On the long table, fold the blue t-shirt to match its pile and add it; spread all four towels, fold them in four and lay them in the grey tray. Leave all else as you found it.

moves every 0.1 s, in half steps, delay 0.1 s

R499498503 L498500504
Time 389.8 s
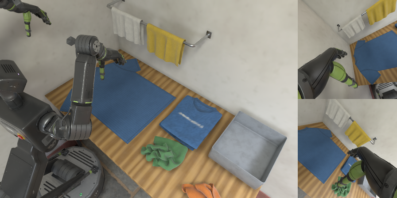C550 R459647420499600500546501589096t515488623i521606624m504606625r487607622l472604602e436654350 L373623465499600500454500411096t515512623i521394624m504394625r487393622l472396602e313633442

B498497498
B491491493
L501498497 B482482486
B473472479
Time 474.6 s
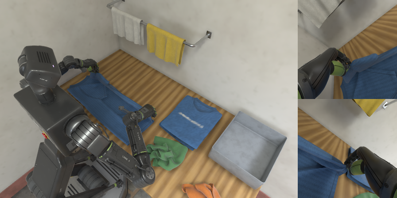C550 R500758435525593528561462569000t511551619i518556625m502558626r487550622l473552609e493731330 L403743515515597517436523427000t514452621i522442626m504446624r488450622l472449610e315735468

R493520493507500496500 L478534474504500495500
R496516493504500495500 L479532475503500498500
R497516495504500495500 L481530479503500498500
R497516495503500498500 L482532480505500497500
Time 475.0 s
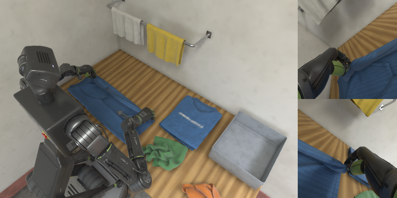C550 R499762434528590532560457568000t511551619i518556625m502558626r487550622l473552609e490733327 L399750510518596520437527427000t514452621i522442626m504446624r488450622l472449610e309737457

R497516495503500498500 L484532482
R498514497505500497500 L485530484503500498500
R497512499505500497500e496502493 L486528485502500496500
R499512498503500498500 L488528486502500496500
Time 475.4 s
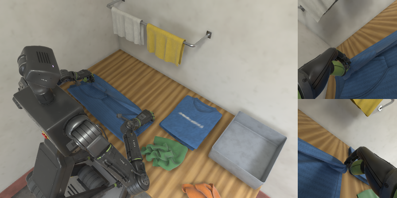C550 R499765433530589534559455567000t511551619i518556625m502558626r487550622l473552609e488734325 L396756507520595522437530428000t514452621i522442626m504446624r488450622l472449610e304738446

R501512497503500498500 L490528488503500498500
R499512498503500498500 L491526489
R499510498503500498500 L491526489502500499500
R499510498502500496500 L491526489503500498500
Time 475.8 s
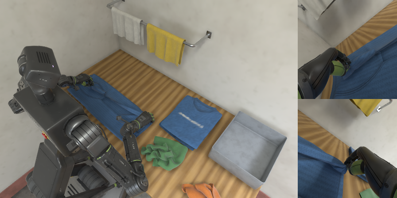C550 R498768433531588537558452566000t511551619i518556625m502558626r487550622l473552609e486734324 L394762504521595524437532429000t514452621i522442626m504446624r488450622l472449610e302738439

R500510500 L492526491
R500510500502500499500 L493522493501500497500
R500506500 L497514495
hold
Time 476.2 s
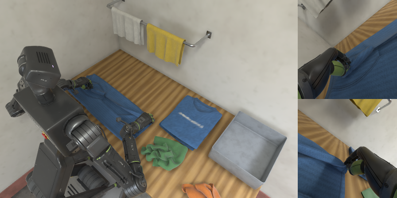C550 R498770433533587538557450565000t511551619i518556625m502558626r487550622l473552609e485735324 L392767502523594525438534429000t514452621i522442626m504446624r488450622l472449610e301738434

hold
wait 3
R503500501 L501498502
L502500503
L501500502
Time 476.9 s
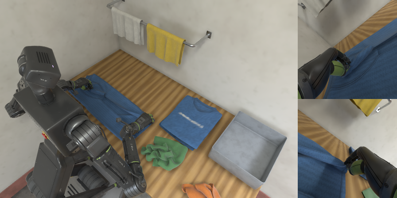C550 R498770433533587538557450565000t511551619i518556625m502558626r487550622l473552609e485735324 L392767502523594525438534429000t514452621i522442626m504446624r488450622l472449610e302738434

R501498502
hold
hold
R501500502 L503500505
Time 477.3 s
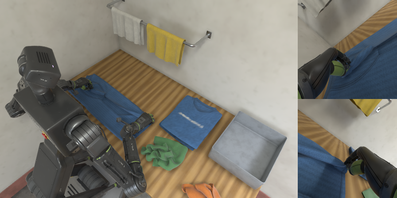C550 R499770433533587538557450565000t511551619i518556625m502558626r487550622l473552609e485735324 L392767502523594525438534429000t514452621i522442626m504446624r488450622l472449610e302738434

R502500503 L507500507503498501500
R503500505 L508500509
R505500504 L509500511
R505500504 L509500511
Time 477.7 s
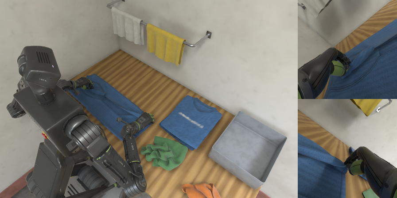C550 R499770434533587538557450565000t511551619i518556625m502558626r487550622l473552609e485736325 L393768504523594526438535429000t514452621i522442626m504446624r488450622l472449610e304740435

R505500504 L508500509
R502500503502500499500 L507500507
R502498503 L505500504m501509496
Rt507514493i502484494m502490496r500502500l500502500 Lt504483491i498518492m501506497r500498500l500497500
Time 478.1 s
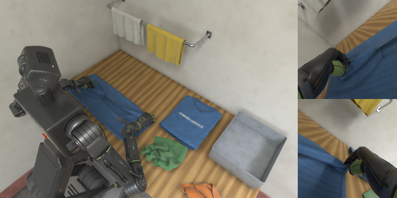C550 R500770435533586538557450565000t511551619i518556625m502558626r487550622l473552609e485736325 L395768506522594526438534429000t514452621i522442626m504446624r488450622l472449610e305741437

Rt505498501i502494498m502496498r500506500l499506500 Lt502500500i499507497m501500500r500494500l500495500
Rt504486505i502501500m502499499r500508500l500505500 Lt501512503i499500499m500496501r500492500l500493500
Rt503484505i500503500m501499499l500506500 Lt501514504m500496501r500493500
Rt504483505l500504500 Lt500514503i498500499m500497500l500495500
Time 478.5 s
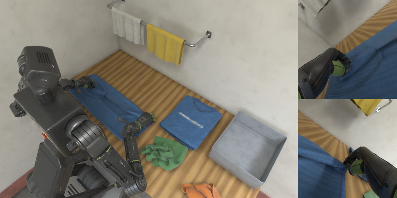C550 R500770435533586538557450565002t514541623i521557625m504558625r487557622l472557609e485736325 L395768506523594526438535429003t515460623i522442625m504442625r488443622l472442609e305741437

Rt502489502i500505500m500503500r500505500l500506500 L500498500t500511501i499495500m500495500r500494500l500493500
Rt500496500i500503500r500504500 Lt500505500
Rm500503500
hold
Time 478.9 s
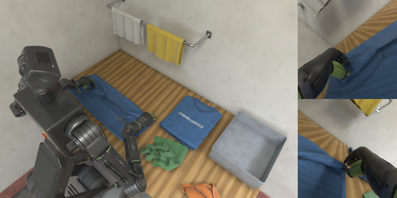C550 R500770435533586538557450565014t515532624i521561625m504561625r487562622l472563609e485736325 L395768506523594526439535429017t515470624i521438625m504438625r488437622l472435610e305741437

Rt500498500i500503500m500504500r500503500l500504500 Lt500503500i500496500m500496500r500496500l500496500
hold
Ri500503500
hold
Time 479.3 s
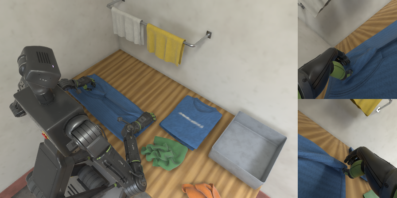C550 R500770435533586538557450565019t515530624i521564625m504564625r487564622l472567609e485736325 L395768506523594526439535429023t515472624i521434625m504434625r488433622l472432610e305741437

Rt500497500i500503500m500503500r500503500l500503500 Lt500504500i500496500m500496500r500497500l500496500
Lr500497500
R500498500t500497500
hold
Rt500497500i500503500m500502500r500502500l500502500 Lt500503500i500497500m500497500r500497500l500497500
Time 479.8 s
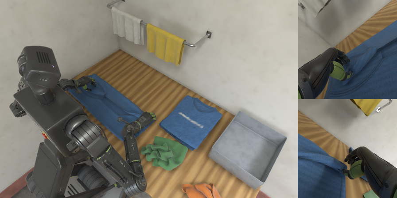C550 R500770435533586538557450565025t515527624i521567625m504567625r487567622l472570609e485736325 L395768506523594526439535429031t515476624i521430625m504430625r488430622l472428610e305741437

hold
Rr500502500 Lm500498500
hold
Rt500498500i500502500m500502500r500502500l500502500 Lt500503500i500498500m500498500r500497500l500497500
R500498500
Rt500498500
